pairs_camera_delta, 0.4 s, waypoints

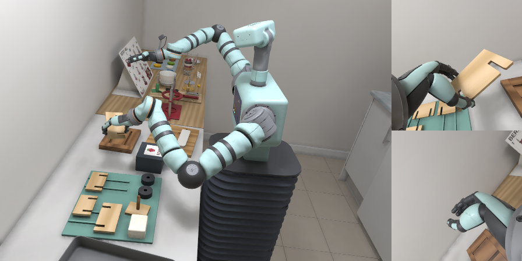R -290 -323 1493, -67 38 -64, -71 -5 71, 17, tips 13 26 103, 18 54 105, 4 57 105. L -311 4 1269, -34 57 75, 93 7 37, 62, tips 17 0 104, 19 -75 106, 3 -74 105. Base. Camera 1710, 13 -87 -48

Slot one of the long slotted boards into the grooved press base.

R: position x=-1 y=-25 z=+27 rotation rx=-4.6 ry=+1.1 rz=-1.2 grip=+7 thumb thumb_x=-1 thumb_y=-5 thumb_z=+1 index index_x=+0 index_y=+4 index_z=+0 middle middle_x=+0 middle_y=+1 middle_z=+0 | L: position x=-14 y=-121 z=+87 rotation rx=+12.3 ry=-9.2 rz=+1.2 grip=-15 thumb thumb_x=+0 thumb_y=-23 thumb_z=-1 index index_x=+0 index_y=+13 index_z=+0 middle middle_x=+0 middle_y=+13 middle_z=-2 | base forward=+0 left=+0 turn_left=+0.0
